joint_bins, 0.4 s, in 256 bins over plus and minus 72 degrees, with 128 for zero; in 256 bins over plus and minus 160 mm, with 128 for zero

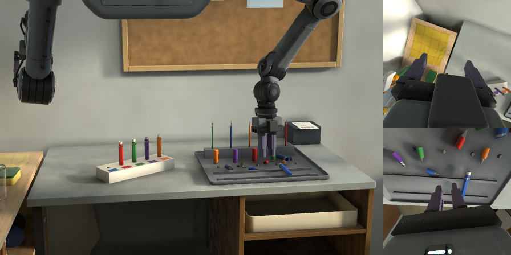R joints 53 65 -110 95 -42 -18 -79, 275 -412 72, -8 -1 -100, 25 -97 -1, 24. L joints -2 8 9 122 4 -96 -2, 466 368 326, 40 19 -90, 17 -98 -13, 94. Torso joints 695. Base. Camera -1459 81 579, 96 -13 -23, -14 -99 0

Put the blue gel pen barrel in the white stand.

129 110 129 87 94 161 135 65 128 128 128 128 128 128 128 255 128 128 128 128
